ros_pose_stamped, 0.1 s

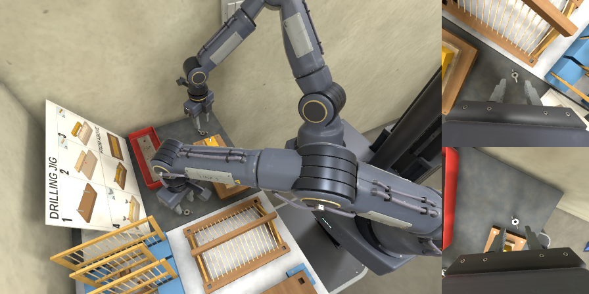R 367 -447 873, 0 0 -100, -88 -47 0, 40. L 538 -157 874, 0 0 -100, 88 47 0, 40. Base. Camera 562 177 1530, -25 -57 -78, -91 42 -2
right_pose: {position: {x: 0.3666, y: -0.4471, z: 0.8729}, orientation: {x: 0.856, y: -0.517, z: -0.002, w: 0.002}}
right_gripper: {position: 0.0400}
left_pose: {position: {x: 0.5383, y: -0.1572, z: 0.8745}, orientation: {x: -0.516, y: -0.856, z: -0.002, w: 0.002}}
left_gripper: {position: 0.0396}
base: {forward: 0.0000, left: 0.0000, turn_left: 0.000}

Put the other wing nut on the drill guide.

right_pose: {position: {x: 0.3669, y: -0.4470, z: 0.8490}, orientation: {x: 0.856, y: -0.517, z: -0.002, w: 0.002}}
right_gripper: {position: 0.0370}
left_pose: {position: {x: 0.5378, y: -0.1577, z: 0.8497}, orientation: {x: -0.516, y: -0.857, z: -0.002, w: 0.002}}
base: {forward: 0.0000, left: 0.0001, turn_left: 0.000}
